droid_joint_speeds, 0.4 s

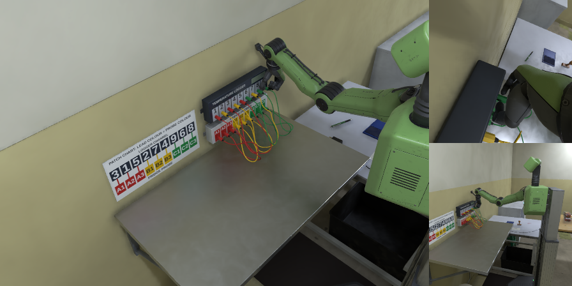R joints 60 21 55 -107 95, 670 -377 177, 33 37 -87, -25 -85 -46, 10, tips 17 30 106, 18 65 107, 7 44 71, -10 40 63. Torso joints 778. Base. Camera 26 794 1030, 48 -59 -65, -81 -57 -8

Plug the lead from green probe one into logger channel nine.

[-0.03, 0.03, 0.14, -0.10, -0.02, 0.90, 0.000, 0.000, 0.000, 0.000, 0.000, 0.000, 0.000, 0.000, 0.003, 0.000, 0.000, 0.000, 0.000, 0.000, 0.000, 0.000]
